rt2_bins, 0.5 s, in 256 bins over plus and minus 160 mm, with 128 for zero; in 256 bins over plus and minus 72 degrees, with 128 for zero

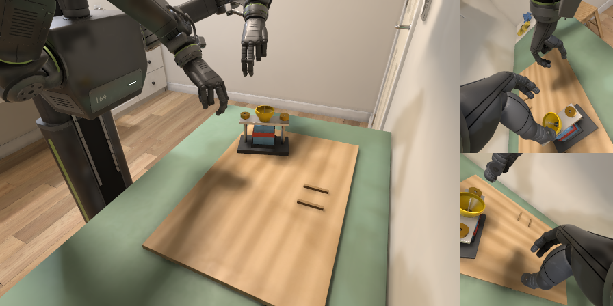R 413 21 970, 0 0 -100, 97 -25 0, 36, tips 13 15 104, 20 63 105, 5 64 105, -8 33 55, -18 32 50. L 451 167 1031, 3 2 -100, -27 96 1, 62, tips 12 -2 104, 20 -77 105, 5 -76 105, -8 -34 55, -18 -34 49. Base. Camera 736 -518 1261, -38 73 -57, 90 44 -4

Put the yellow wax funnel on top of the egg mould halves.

0 128 128 128 128 128 128 141 128 128 128 128 128 128 128 128 128 128 128 128 128 128 128 128 128 128 128 128 128 58 128 128 128 128 128 128 128 128 128 128 128 128 129 129 129 128 128 128
